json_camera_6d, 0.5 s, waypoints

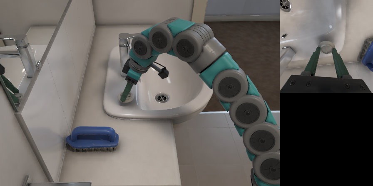R -48 2 880, -32 62 72, -31 65 -69, 37. Camera 1426, -1 -73 -68
{"arm": {"position": [-0.048, 0.002, 0.880], "rotation": [0.895, 0.446, 0.015, -0.312, 0.649, -0.694], "gripper": 0.037}}

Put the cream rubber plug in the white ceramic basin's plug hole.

{"arm": {"position": [-0.042, -0.003, 0.880], "rotation": [0.892, 0.452, 0.011, -0.320, 0.647, -0.693], "gripper": 0.032}}
